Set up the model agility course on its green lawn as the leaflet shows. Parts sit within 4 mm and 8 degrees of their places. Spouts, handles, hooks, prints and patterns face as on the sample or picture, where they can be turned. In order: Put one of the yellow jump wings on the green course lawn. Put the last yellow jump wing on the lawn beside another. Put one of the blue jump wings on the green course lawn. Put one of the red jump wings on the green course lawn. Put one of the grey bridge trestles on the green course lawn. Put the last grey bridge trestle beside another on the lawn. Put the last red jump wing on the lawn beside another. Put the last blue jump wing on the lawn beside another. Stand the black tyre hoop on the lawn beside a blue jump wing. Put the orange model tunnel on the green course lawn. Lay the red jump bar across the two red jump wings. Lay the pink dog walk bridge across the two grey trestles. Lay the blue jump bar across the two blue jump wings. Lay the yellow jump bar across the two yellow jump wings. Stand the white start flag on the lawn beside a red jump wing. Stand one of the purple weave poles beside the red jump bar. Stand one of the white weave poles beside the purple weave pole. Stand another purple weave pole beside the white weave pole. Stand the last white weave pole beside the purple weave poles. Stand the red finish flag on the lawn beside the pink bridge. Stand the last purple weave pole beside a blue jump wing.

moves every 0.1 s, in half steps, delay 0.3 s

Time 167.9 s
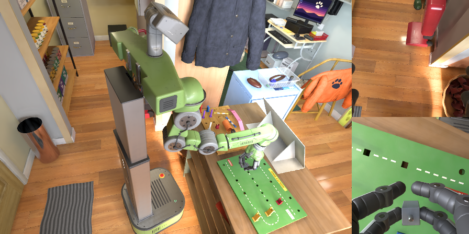C545 R612748404480597485439499579000t518491641i518504640m482516646r482484646e549700407 L429697605484587547595500531126t518574647i518426647m482426647r482574647e460694522

R487528427498524500500t500494503i500508504m500490497r500510497
R491536458498514500500t500489504i500515506m500497500r500503500
R497524483t500491503i500513505m500497499r500503499
Rt500505498i500494497m500483493r500517493
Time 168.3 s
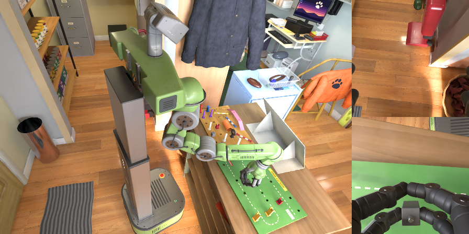C545 R609753382476597490461499592000t518492642i518503640m482516645r482484646e548703400 L429697605484587547595500531126t518574647i518426647m482426647r482574647e460694522

R500500500t500519491i500474486m500469484r500531483
Rt500523488i500469481m500463478r500537477
Rt500515492i500480488
Rt500508496i500489494m500471485r500529485
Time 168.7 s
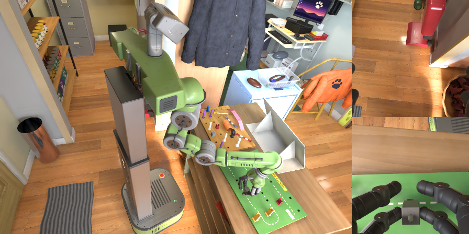C545 R608758377475597491467500594014t518484645i518514644m482517646r482483646e548707398 L429697605484587547595500531126t518574647i518426647m482426647r482574647e460694522

Rt500501500i500498500m500480492r500520492
Rt500494502i500507504m500490497r500510497
Rt500489503i500515505m500497499r500503499
Rt500491503i500513505m500497499r500503499
R496506497502500498500t500505498i500495497m500483493r500517493
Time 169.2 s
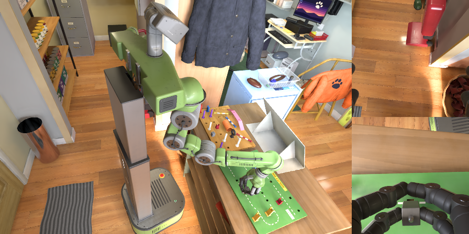C545 R608758377476597491466500594000t518492642i518503640m482516646r482484646e548707398 L429697605484587547595500531126t518574647i518426647m482426647r482574647e460694522

R493512495505502497500t500519492i500475487m500469484r500531484
R495518495t500523488i500469481m500463478r500537478
R498520498t500514492i500480487e496508499
Rt500508496i500489494m500471485r500529485e498502500
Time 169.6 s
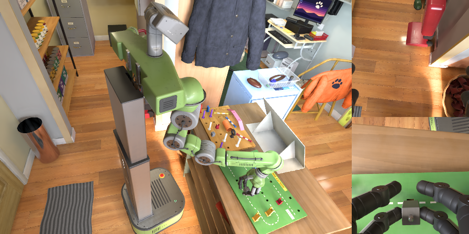C545 R608758377476597491466500594013t518484644i518514644m482517646r482483646e548708398 L429697605484587547595500531126t518574647i518426647m482426647r482574647e460694522

R498506500t500501500i500498500m500480492r500520492
Rt500494503i500507504m500490497r500510497
Rt500489504i500514506m500498500r500503500
Rr500503499
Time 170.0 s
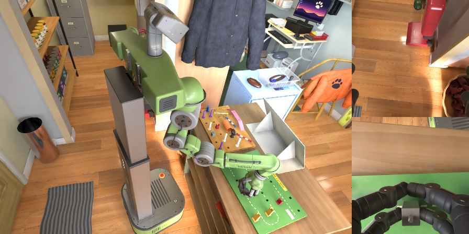C545 R607761376477597493467499594000t518493641i518503639m482516645r482484646e547709398 L429697605484587547595500531126t518574647i518426647m482426647r482574647e460694522

Rt500506497i500493496m500481492r500519492
Rt500520490i500474485m500468483r500532482
Rt500523488i500470481m500463478r500537478
Rt500514492i500480487m500465480r500535480
